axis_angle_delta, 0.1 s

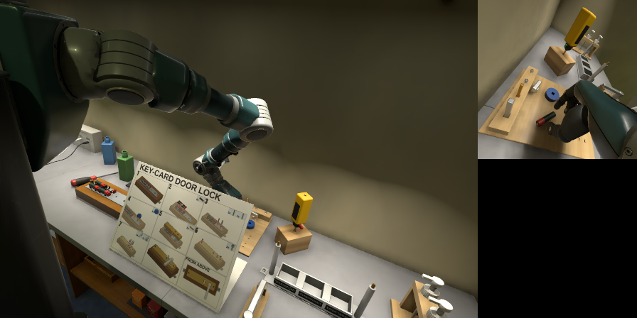R 337 -458 54, 1 -20 -98, -72 -68 13, 17, tips 15 23 124, 16 66 125, 6 43 73, -10 40 65, -22 39 59. Base. Camera -395 -277 637, 88 -21 -42, -18 -98 11

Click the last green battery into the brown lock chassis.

position: 0.0 -0.1 0.2; rotation: 0.21 0.21 0.96 9.4; gripper: 1.2; thumb: 0.0 0.6 -0.1; index: 0.0 -0.3 -0.1; middle: 0.0 0.0 -0.2; ring: 0.0 0.0 -0.1; little: 0.1 0.0 -0.1
base: 0.0 0.0 0.0
